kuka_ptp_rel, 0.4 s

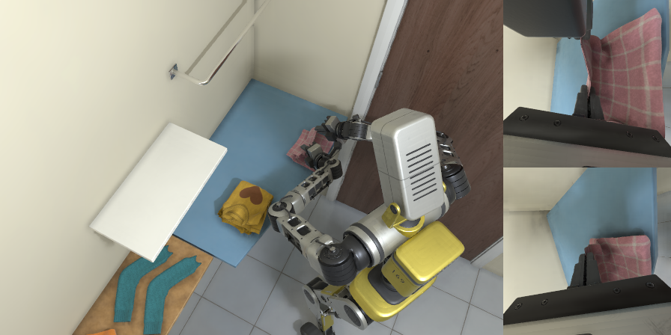R joints 40 43 -54 104 25 -56 -57, 564 -178 82, 73 17 -66, -59 -32 -74, 2. L joints 57 1 -92 79 -2 -72 10, 539 -90 49, 85 -11 -51, -52 -12 -84, 2. Torso joints 417. Base. Camera -137 633 1554, 42 -29 -86, -57 -82 0

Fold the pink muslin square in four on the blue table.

R: PTP_REL {A1 1.93, A2 2.55, A3 1.18, A4 4.58, A5 5.09, A6 -6.14, A7 0.05}
R: GRIP(0.0)
L: PTP_REL {A1 1.23, A2 0.88, A3 4.39, A4 6.36, A5 6.50, A6 -4.22, A7 -0.79}
L: GRIP(0.0)
